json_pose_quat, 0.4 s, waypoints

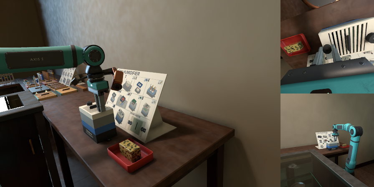R 490 -29 148, 0 0 -100, -4 100 0, 26. Camera 250 -765 407, 50 82 -27, 84 -54 -10
{"arm": {"position": [0.490, -0.029, 0.148], "rotation": [0.002, -0.021, 1.000, 0.000], "gripper": 0.026}}

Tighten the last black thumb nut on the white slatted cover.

{"arm": {"position": [0.491, -0.029, 0.148], "rotation": [0.001, 0.470, 0.883, -0.001], "gripper": 0.000}}
